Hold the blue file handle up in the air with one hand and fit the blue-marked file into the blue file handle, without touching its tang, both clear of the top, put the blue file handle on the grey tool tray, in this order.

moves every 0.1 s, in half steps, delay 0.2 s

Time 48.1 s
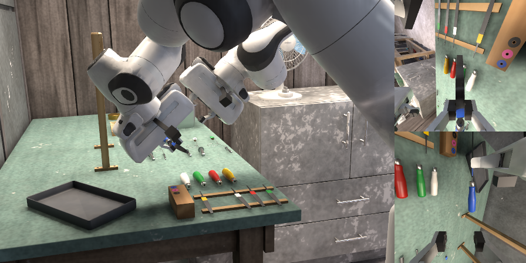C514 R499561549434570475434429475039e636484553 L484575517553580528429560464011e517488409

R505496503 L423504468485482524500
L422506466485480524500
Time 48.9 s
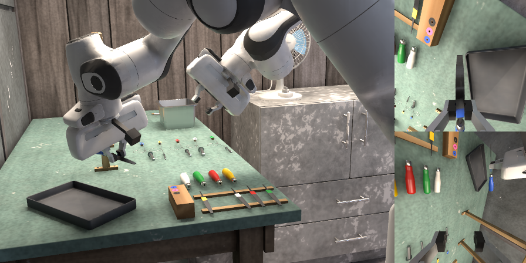C514 R502557550434571475434429475039e640480554 L450577502513598517430521432011e521486412

L441560475484484516500
L469564487490492509500
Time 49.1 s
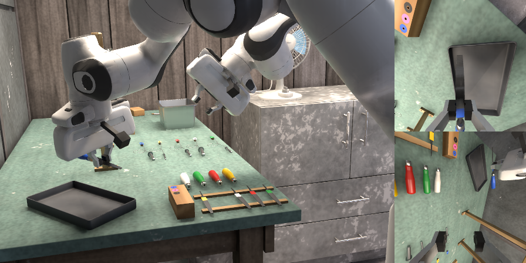C514 R502557550434571475434429475039e639480554 L441579498505599510434511426011e520488415

L490554495
L501530502499500503500
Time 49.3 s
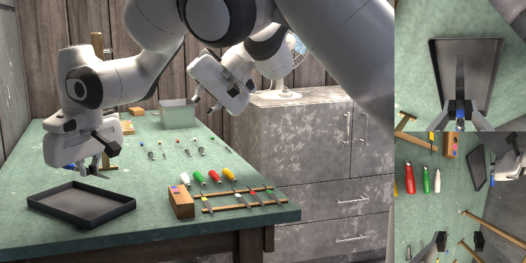C514 R502557550434571475434429475039e639480554 L434586495499600504438503421011e517492418

hold
hold
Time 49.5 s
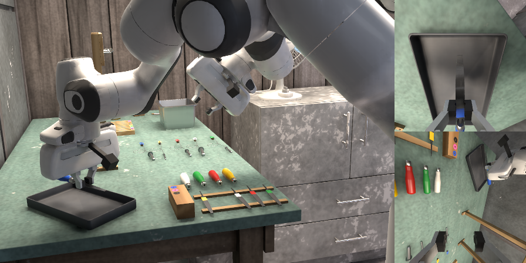C514 R502557550434571475434429475039e639480554 L433591495498600503439501421011e516495419

hold
hold
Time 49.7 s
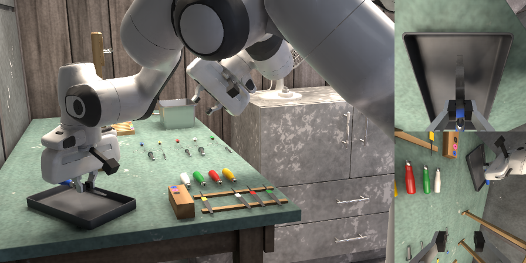C514 R502557550434571475434429475039e639480554 L433593495497600502439500421011e516496419

hold
L500516500
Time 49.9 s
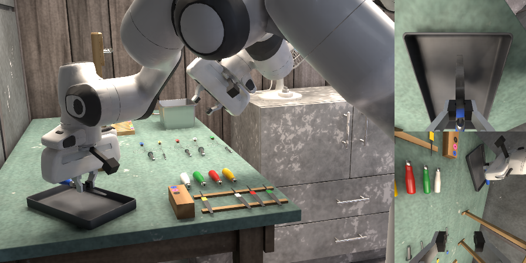C514 R502557550434571475434429475039e639480554 L433593495497600502439500421011e516496419

L501530502
L501538502
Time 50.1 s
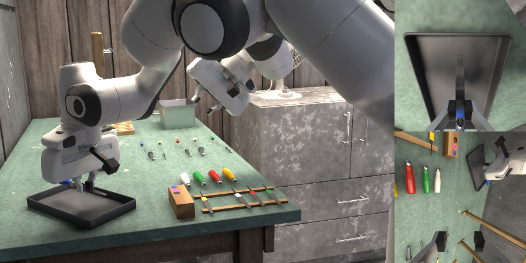C514 R502557550434571475434429475039e639480554 L433593495497600502439500421011e516496419

L501532502501498502500e489516499
L500528500
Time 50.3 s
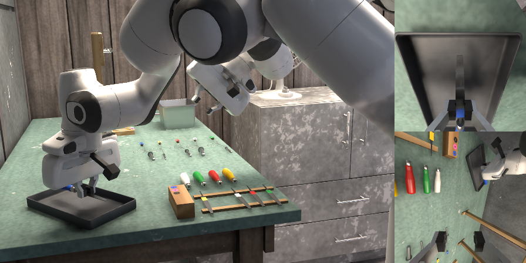C514 R502557550434571475434429475039e640480554 L433597495497600502439500421011e515497420

L499524498
R500500500 L500516500
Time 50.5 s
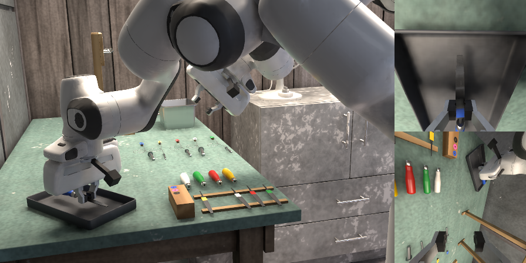C514 R502557550434571475434429475039e639480554 L433601495497600502440500420011e514499420

L501510502
hold
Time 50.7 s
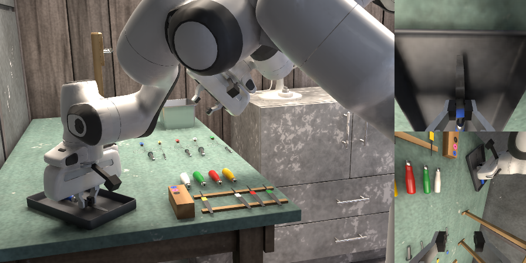C514 R502557550434571475434429475039e640480554 L433603495497600502440500420011e513501420

hold
hold
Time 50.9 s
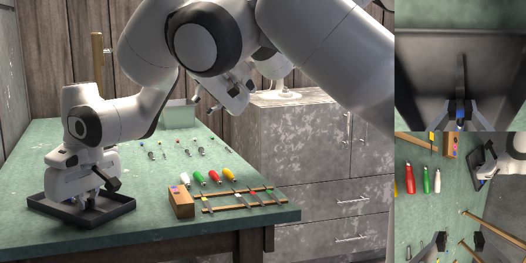C514 R502557550434571475434429475039e639480554 L433604495497600502440500420011e513501420

L500500500500500500525
hold
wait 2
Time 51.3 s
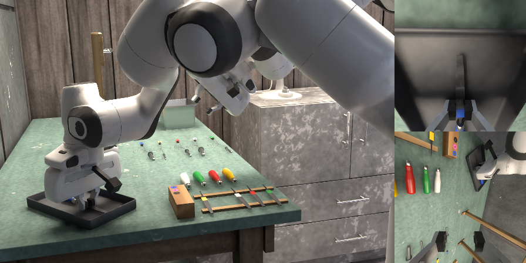C514 R502557550434571475434429475039e639480554 L433604495497600502440500420011e513501420

hold
hold
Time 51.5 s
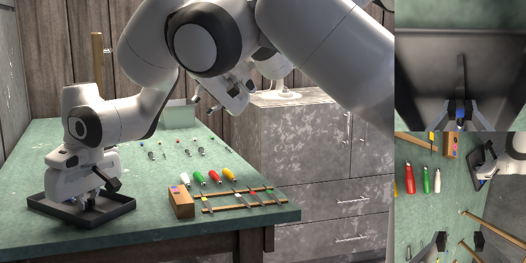C514 R502557550434571475434429475039e639480554 L433604495497600502440500420021e513501420

L499498498
L501482497
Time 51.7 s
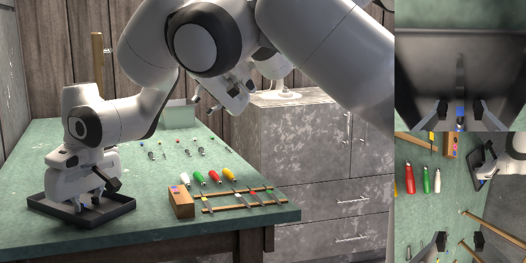C514 R502557550434571475434429475039e639480554 L433604495497600502440500420036e513501420

L502464499
L502440499
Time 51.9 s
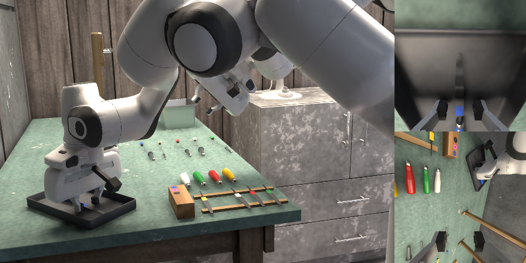C514 R502557550434571475434429475039e639480554 L433604495497600502440500420036e513501420

L502424499
L501416497
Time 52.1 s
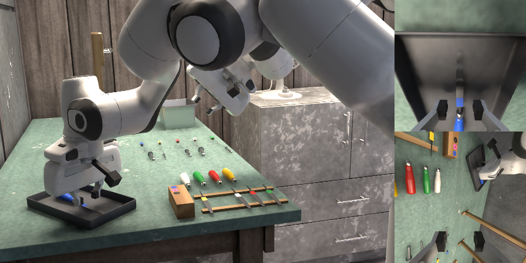C514 R502557550434571475434429475039e639480554 L433599495496600502440500420036e514499420

L504420499
L501438497
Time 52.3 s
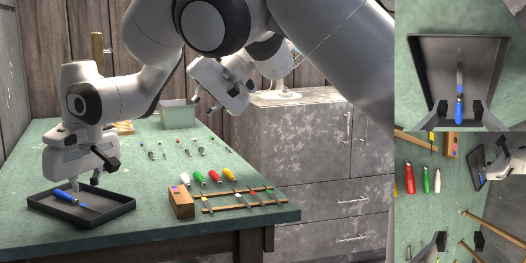C514 R502557550434571475434429475039e639480554 L433589495496600502440500420036e516495418

L501454497
L500478500
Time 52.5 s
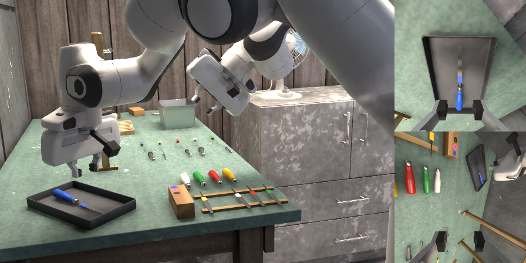C514 R502557550434571475434429475039e639480554 L434581494496600502440500420036e519491417

L500492500
hold
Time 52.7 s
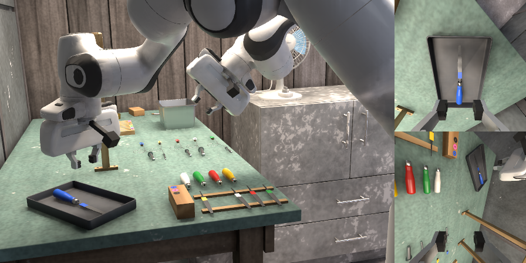C514 R502557550434571475434429475039e639480554 L434577494496600502440500420036e520488417

hold
hold
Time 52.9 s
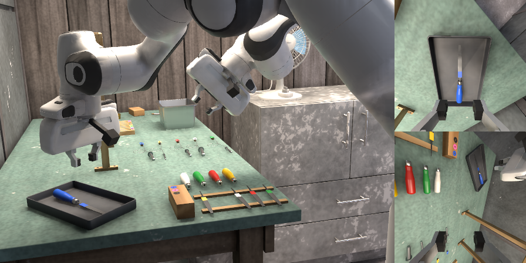C514 R502557550434571475434429475039e639480554 L434577494497600502440500420036e520488417

hold
hold
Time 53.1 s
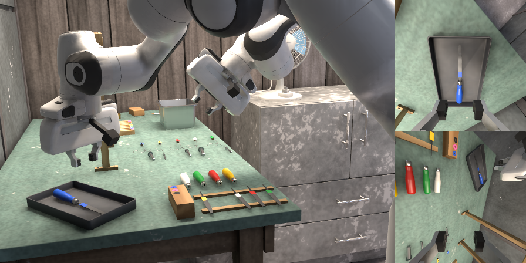C514 R502557550434571475434429475039e639480554 L434576494497600502440500420036e520488417

hold
hold
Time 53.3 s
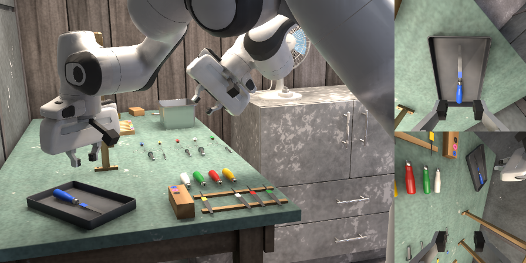C514 R502557550434571475434429475039e639480554 L434576494497600502440500420036e520488417

hold
hold
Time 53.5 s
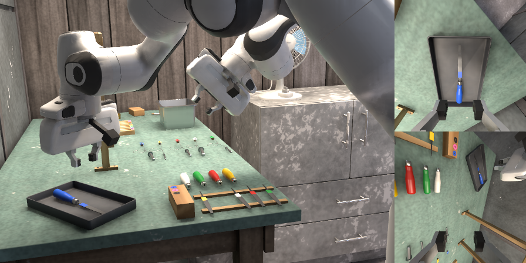C514 R502557550434571475434429475039e639480554 L434577494497600502440500420036e520488417

hold
hold
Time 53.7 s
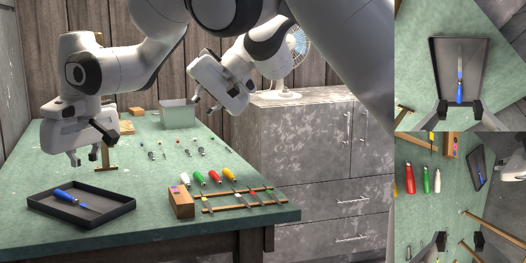C514 R502557550434571475434429475039e639480554 L434577494497600502440500420036e520488417

done
